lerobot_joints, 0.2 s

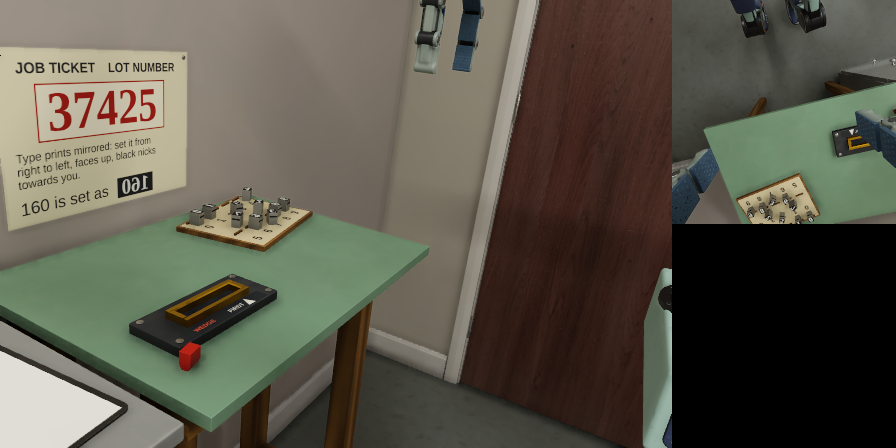R joints -32 -2 -41 102 -1 79 -9, 399 -66 341, 0 0 -100, 0 100 0, 138. Torso joints 366. Base. Camera 176 634 377, 43 -84 -33, -87 -48 10
{"j1.pos": -31.5, "j2.pos": -1.7, "j3.pos": -40.8, "j4.pos": 102.0, "j5.pos": -1.1, "j6.pos": 79.2, "j7.pos": -9.0, "grip.pos": 100, "t1.pos": 366.2, "forward.pos": 0.0, "left.pos": 0.0, "turn_left.pos": 0.0}

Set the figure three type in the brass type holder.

{"j1.pos": -31.4, "j2.pos": -1.2, "j3.pos": -41.0, "j4.pos": 101.7, "j5.pos": -0.8, "j6.pos": 79.3, "j7.pos": -9.5, "grip.pos": 100, "t1.pos": 366.2, "forward.pos": 23.4, "left.pos": -17.1, "turn_left.pos": 0.0}
